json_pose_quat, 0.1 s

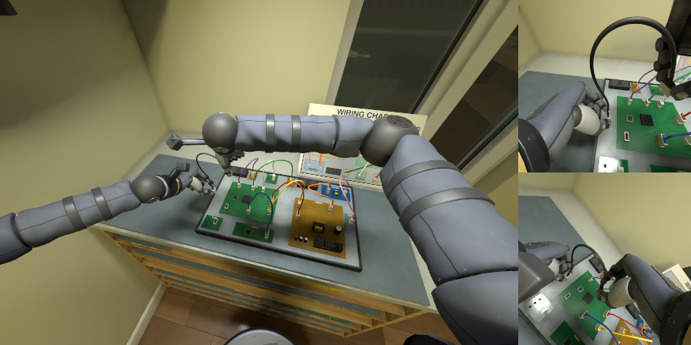R 557 36 213, -2 -3 -100, 100 -1 -2, 5, tips 15 32 124, 16 59 125, 7 45 63, -10 43 56, -22 41 51. L 581 105 106, 2 -62 -78, -100 -6 2, 4, tips 8 -32 124, 16 -58 126, 7 -45 64, -10 -43 57, -22 -42 52. Base. Camera 131 -8 626, 70 -8 -71, -11 -99 0
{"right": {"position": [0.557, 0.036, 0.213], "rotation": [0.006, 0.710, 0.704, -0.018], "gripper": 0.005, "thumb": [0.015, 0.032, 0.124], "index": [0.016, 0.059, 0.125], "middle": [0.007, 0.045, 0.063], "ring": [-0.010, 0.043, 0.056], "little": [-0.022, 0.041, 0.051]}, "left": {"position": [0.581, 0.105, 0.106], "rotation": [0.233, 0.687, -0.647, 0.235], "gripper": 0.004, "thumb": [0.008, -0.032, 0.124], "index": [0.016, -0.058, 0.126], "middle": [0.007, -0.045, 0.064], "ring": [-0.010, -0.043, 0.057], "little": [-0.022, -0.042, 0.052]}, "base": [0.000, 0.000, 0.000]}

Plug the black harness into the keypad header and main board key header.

{"right": {"position": [0.564, 0.028, 0.252], "rotation": [0.044, 0.663, 0.746, -0.041], "gripper": 0.000, "thumb": [0.016, 0.043, 0.121], "index": [0.017, 0.050, 0.122], "ring": [-0.010, 0.042, 0.056], "little": [-0.021, 0.041, 0.051]}, "left": {"position": [0.561, 0.101, 0.105], "rotation": [0.210, 0.731, -0.601, 0.246], "gripper": 0.000, "thumb": [0.012, -0.041, 0.122], "index": [0.017, -0.049, 0.123], "middle": [0.007, -0.045, 0.065], "ring": [-0.010, -0.043, 0.058], "little": [-0.021, -0.041, 0.053]}}
